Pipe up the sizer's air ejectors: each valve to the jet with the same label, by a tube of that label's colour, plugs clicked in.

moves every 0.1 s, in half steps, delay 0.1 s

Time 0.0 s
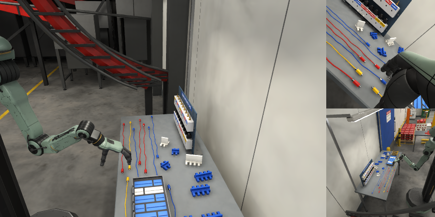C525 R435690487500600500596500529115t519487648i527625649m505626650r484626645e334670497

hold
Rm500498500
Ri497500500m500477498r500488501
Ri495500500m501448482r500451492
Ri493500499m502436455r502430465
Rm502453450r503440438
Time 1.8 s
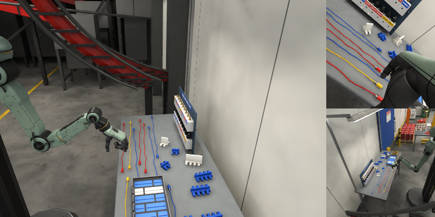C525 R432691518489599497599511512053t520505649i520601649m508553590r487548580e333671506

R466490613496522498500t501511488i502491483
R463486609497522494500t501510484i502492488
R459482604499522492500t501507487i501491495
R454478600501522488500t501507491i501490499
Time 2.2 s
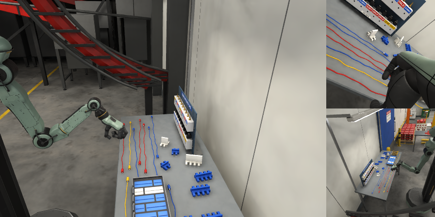C525 R424689543491600495600508495032t521519635i522588631m508553590r487548580e330671514

R448476595504522484500t501508495i501495500
R445474591506522482500t501510498i501495500
R441468587508522481500t500508499i500497500
R437466582512522479500t500504500i500497500
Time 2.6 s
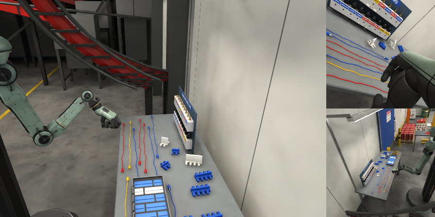C525 R414683564504600498597496478018t522529629i523580631m508553590r487548580e325672520

R434462578514520477500
R428458573517518476500t500501500
R423454569521518474500t500502500
R419452562525518472500t500501499i500497499m500500499r500500499
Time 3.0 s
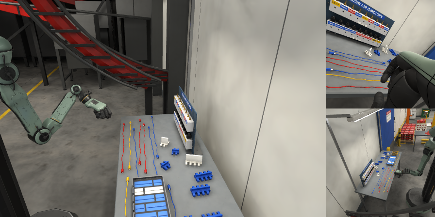C525 R399674581524597507590481462014t522533629i523578631m508553590r487548580e319672524

R414448556529516473500t500499500i500499500m500499500
R413446548531514473500t500501500i500501500m500500501
R416448538533514475500i500501500m500500501
R425454529530510479500
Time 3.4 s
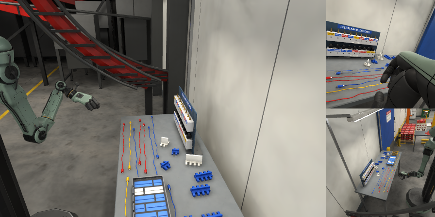C525 R381661593546586523579472445012t522533629i523578630m508552590r487548579e312672526

R446466519523506486500
R469480509515504491500
R487492505
hold
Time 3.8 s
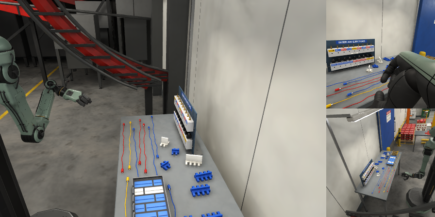C525 R371654597556576533573473437011t522535629i523578630m508552590r487548579e308673526

hold
hold
B500500501
B502500506
B506500514
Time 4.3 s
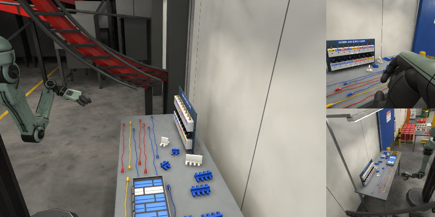C525 R371654598556576533573473438011t522535629i523578630m508552590r487548579e308673526

B509500523
B512500531
B515501539
B518501546
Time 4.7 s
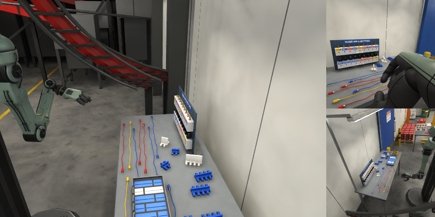C525 R368654604554576536577473442011t522535629i523578630m508552590r487548579e310673528

R498500502 B520501550
B521501555
B523501559
B525501563
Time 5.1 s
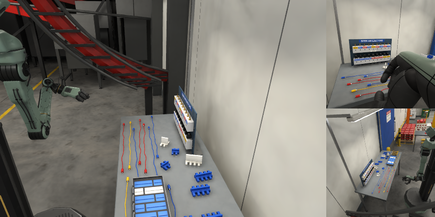C525 R359654618548576544585473455011t522535629i523578630m508552590r487548579e313672535

B525502565
B525502566
B525502564
B525502563
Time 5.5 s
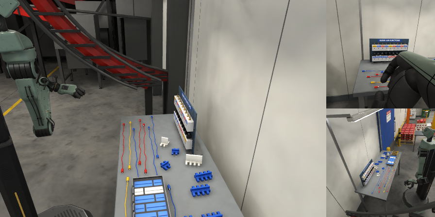C525 R342654636537576553593473475011t522535629i523578630m508552590r487548579e316672546

B524502561
B523501557
B521501553
B519501550
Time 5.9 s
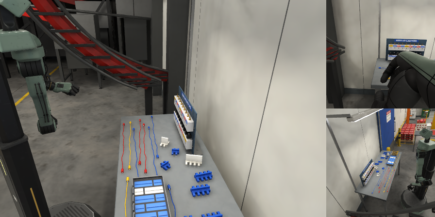C525 R328654647527576559596473490011t522535629i523578630m508552590r487548579e317672552

B517501543
B515501536
B511501529
R503500500 B508501521
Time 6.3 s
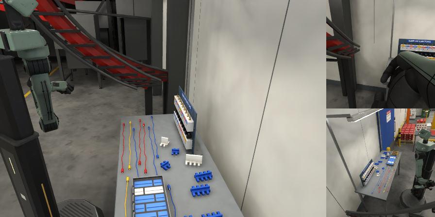C525 R313654654518576562596473505011t522535629i523578630m508552590r487548579e317672559

B505500513
B502500504
B505500494
B513500482
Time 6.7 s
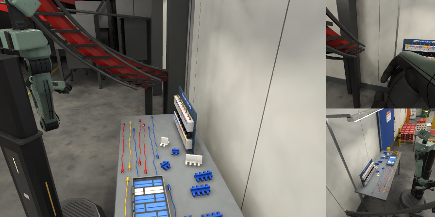C525 R311654656516576563596473508011t522535629i523578630m508552590r487548579e317672560

B523500469
R508502506 B531499457
B537499447
B542498443
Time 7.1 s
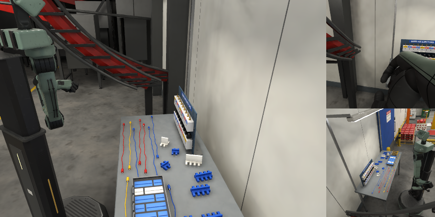C525 R329654665523576561596473498011t522535629i523578630m508552590r487548579e328673572

R501500499 B545498439
B545497438
B543497440
B540498445
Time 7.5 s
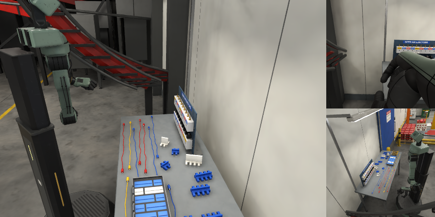C525 R365654678533576555594473481011t522535629i523578630m508552590r487548579e347673586

B535498454
B529499461
B521499473
R496498498 B511499485
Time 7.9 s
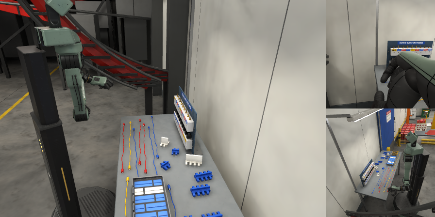C525 R393654683540576551591473468011t522535629i523578630m508552590r487548579e360673594

R494498499 B503499493
B497499491
B494500480
R501500498 B491500467
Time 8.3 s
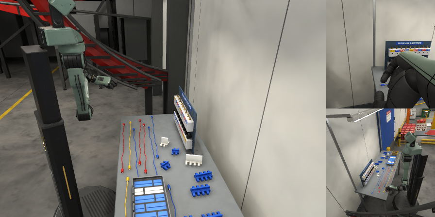C525 R397654682542576549590473465011t522535629i523578630m508552590r487548579e361672593

B488500457
R503500499 B486500450
R499498497 B485500443
B484500440
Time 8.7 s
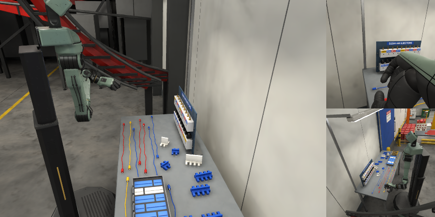C525 R407654673547576544585473455011t522535629i523578630m508552590r487548579e361673589

B484500439
B484500441
B486500446
B488500453
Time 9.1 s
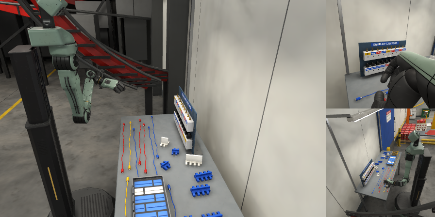C525 R421654655555576534574473439011t522535629i523578630m508552590r487548579e359673582

B490500463
B493500474
B496500486
R500500502
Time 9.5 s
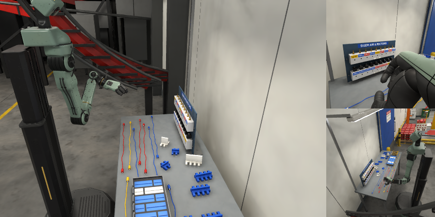C525 R427654646558576528568473432011t522535629i523578630m508552590r487548579e358673580

hold
hold
hold
hold
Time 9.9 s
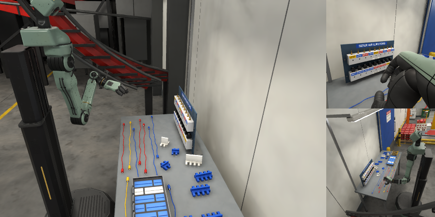C525 R427654645559576528568473431011t522535629i523578630m508552590r487548579e358673579

hold
hold
hold
hold
R500498500e502506506
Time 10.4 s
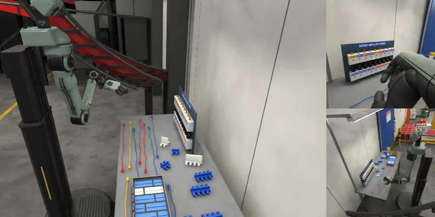C525 R427654645559576528568473431011t522535629i523578630m508552590r487548579e358673579

Re502512510
Re502518514
Re504520516
Re504524520
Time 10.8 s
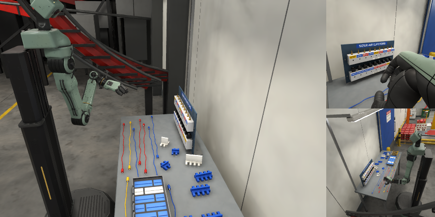C525 R427654645558576528568473432011t522535629i523578630m508552590r487548579e359675581

Re504526524
Re506528528
Re506530530
R500498500e506530532
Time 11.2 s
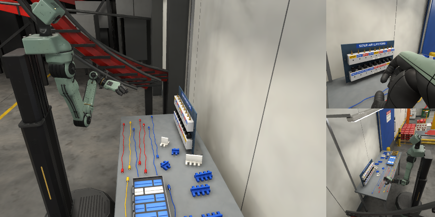C525 R427654645558576528568473432011t522535629i523578630m508552590r487548579e359681586

Re506530532
Re506528534
Re506528534
Re506528534
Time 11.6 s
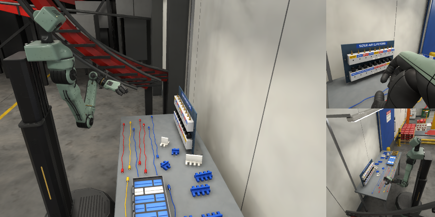C525 R427654645558576528568473432011t522535629i523578630m508552590r487548579e361687593

R500500500e506526536
Re506526536
Re505524536
Re506520532
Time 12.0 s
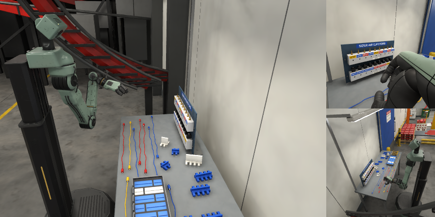C525 R427654645558576528568473432011t522535629i523578630m508552590r487548579e363694603

R500502500e504516526
Re504514520
Re504512516
hold
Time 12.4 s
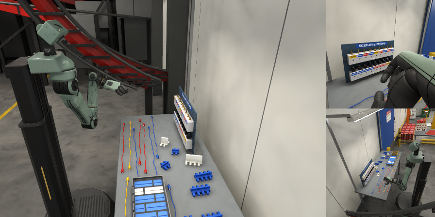C525 R427654645558576528568473432011t522535629i523578630m508552590r487548579e363697607

Re502506506
hold
hold
R502500500
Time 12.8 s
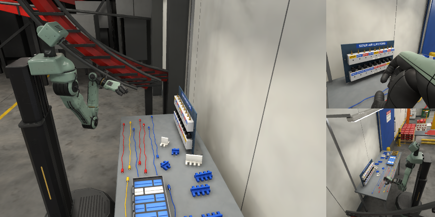C525 R427654645559576528568473432011t522535629i523578630m508552590r487548579e364698609

hold
hold
R514510514496498500500
R534522530492494502500
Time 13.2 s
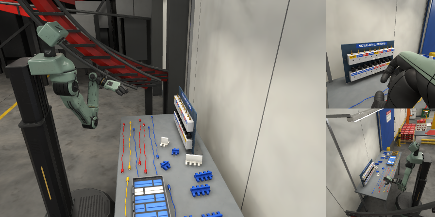C525 R428655646558576527568472432011t522535629i523578630m508552590r487548579e364698609

R555540545490492506500
R573554557488490510500
R581568557488488514500
R583578551490488516500
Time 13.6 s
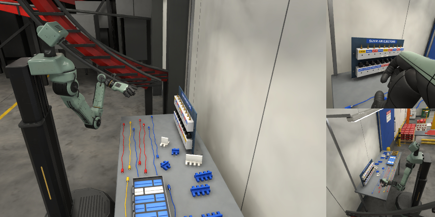C525 R441664656552582524573471439011t522535629i523578630m508552590r487548579e369697609

R579586541492488518500
R578592531496490520500
R574596523498492522500
R570600515500494524500
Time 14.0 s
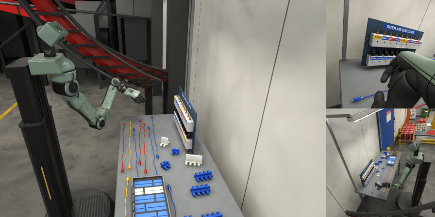C525 R459687665536591522582481447011t522535629i523578630m508552590r487548579e380696606

R562600505502496526500
R554594499504498526500
R540572497504498520500
R526550494504500512500
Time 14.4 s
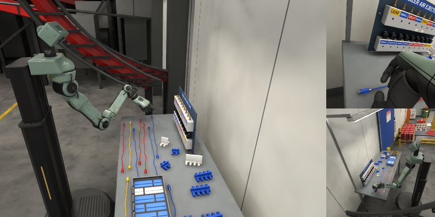C525 R469705665520595524585495448011t522535629i523578630m508552590r487548579e386696604

R512524496502500506500
R502508498
hold
hold
R504502504500490500500t500499500i500501500
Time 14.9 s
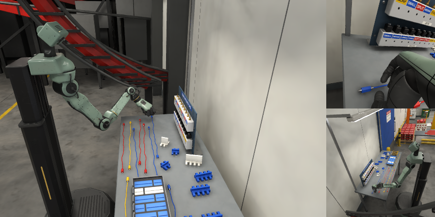C525 R472710665515596525585500448011t522535629i523578630m508552590r487548579e388696602

R510506508500476500500
R518508512500462500500
R520512516502454500500
R520520516502454500500
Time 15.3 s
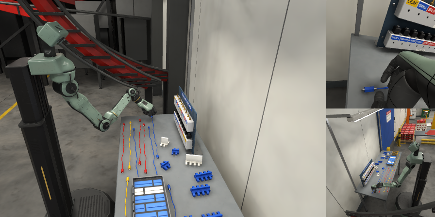C525 R473711667511596526593500463013t522534629i523579630m508552590r487548579e388697600

R516528514502462500500
R508532508502478500500
R502532504
R500526504
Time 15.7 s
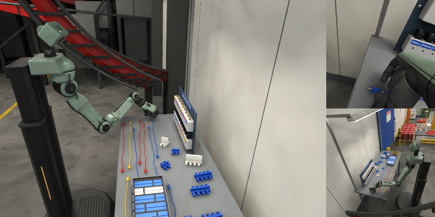C525 R476717670503596529599500489013t522534629i523579630m508552590r487548579e390698596

R500520504500500498500
R500512502
hold
hold
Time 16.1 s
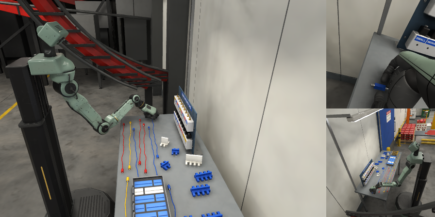C525 R476721671503596529599500490013t522534629i523579630m508552590r487548579e388699595

Rt500503500i500497500
Rt500505500i500495500
hold
Ri500495500
Ri500495500
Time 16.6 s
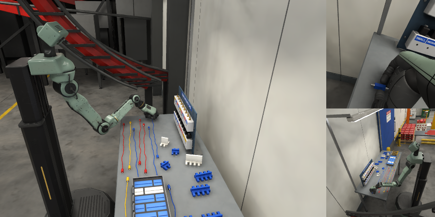C525 R476721671503596529599500490007t522538629i524575630m508552590r487548579e388699595

Rt500501500i501495500
Rt500502500i501495500
Rt500503500i501495500
Rt500501499i500498499m500500499
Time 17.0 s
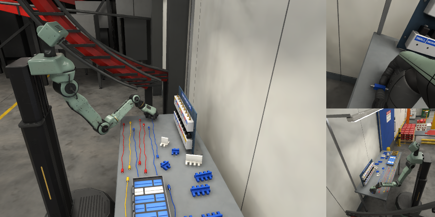C525 R476721671503596529599500490002t522539629i525570631m508552590r487548579e388699595

Rt500502498i500497498m500500497r500500498
R500490500t501505498i501495498m500500496r500500497
R502466500i501496498
R512448494502512504500m500500497r500501497
R530446484504532510500t500505499i500496498m500500497r500501497
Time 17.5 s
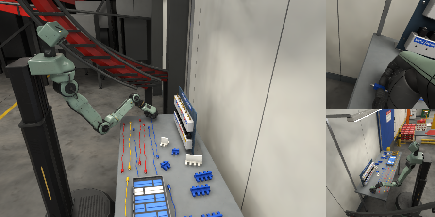C525 R477718671503596529599500490000t523541628i525568631m508552586r487548577e389698595

R544452475506548514500t500505498i500495498m500500496r500500497
R550460469508558516500m500500496r500500497
R548466465508560514500t500506497i501493496m500500496r500501497
R547470461506562510500t500507497i501492496m500500496r500501497
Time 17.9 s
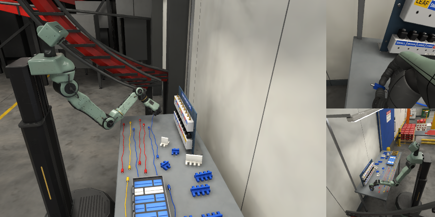C525 R485708666504594533590510458000t523541629i524568631m508552582r487549573e398691602

R543478459506562508500i502492496m500501497r500501497
R541486457504562506500t501508497i502491496r500501498
R539494453502564504500t501509496i502490495
R535498450502564500500t501510496
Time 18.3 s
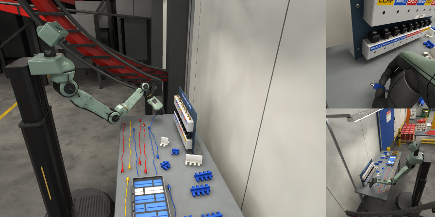C525 R496703655516593533555519419000t523542629i525567631m508553578r487551569e410680608

R537502455500558498500i501489494
R545508463498548498500t500511495i502489493m500500499r500501499
R550514477498534498500
R546520493
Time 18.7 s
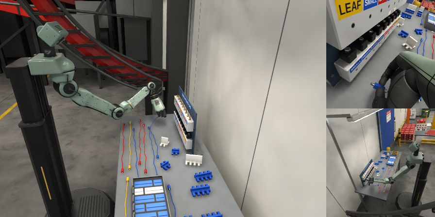C525 R504703646527593525522519404000t523542629i524567632m508553578r487551569e415674609

R532516500
R514508502
hold
Rt500507497i502491495m500501499r499500499
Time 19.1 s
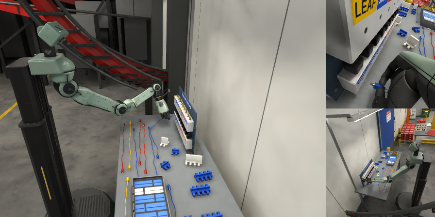C525 R512707645529593522515518403000t523542629i524567632m508553577r487552568e420669610

Rt500504498i502493496
R506498502
R516498504502502500500
R522498504t500505498
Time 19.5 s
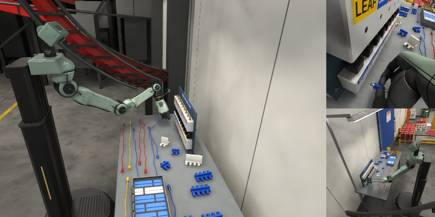C525 R513707646530593523515519403000t523541629i525567631m508554576r486552567e421667611

R520498502
R516498500
R512498500
R508500502
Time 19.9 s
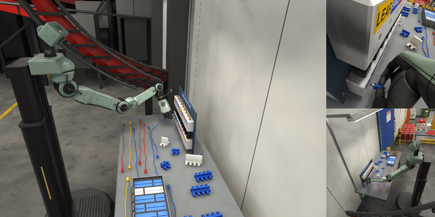C525 R516706646530593523515519403000t523541629i526567631m508554576r486552567e423664611

hold
Rt500506498
Rt501507497i501492495
Rt501508497i501491495
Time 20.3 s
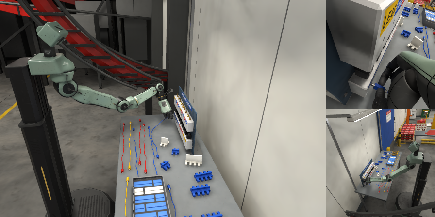C525 R517706646530593523515519403000t522541629i526567631m508554576r486552567e424663612

Rt502509496i501490494
Rt502510495
Ri502489493
Rt501507497i502492495
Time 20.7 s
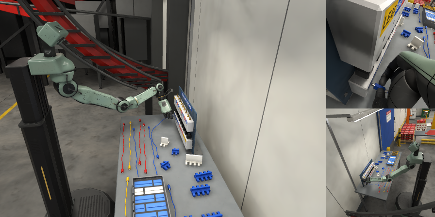C525 R517706646530593523515519403000t522542628i524567631m508554576r486552567e424663612

Rt501506498
Rt501507498
Rt501508497i501491494
Rt501510496i501490493
